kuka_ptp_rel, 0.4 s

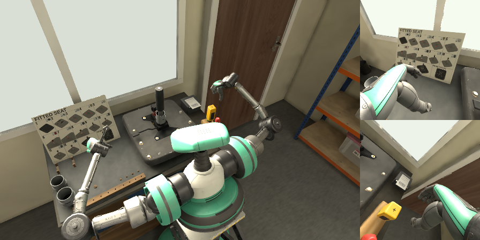R joints 72 80 -22 112 -110 95 -154, 498 -418 1051, 2 -14 -99, 99 -13 4, 55, tips 15 12 125, 21 82 126, 4 82 126, -13 83 122, -28 85 109. L joints 125 87 -102 123 62 -58 95, 565 309 957, 36 -45 -82, -78 -62 -1, 80, tips 15 1 124, 24 -94 125, 7 -94 126, -10 -40 66, -22 -39 60. Torso joints 152. Base. Camera -298 363 1914, 60 -38 -71, -52 -85 2

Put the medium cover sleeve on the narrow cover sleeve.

R: GRIP(55.6)
L: PTP_REL {A1 -3.90, A2 8.50, A3 1.08, A4 -7.75, A5 6.87, A6 8.12, A7 -15.36}
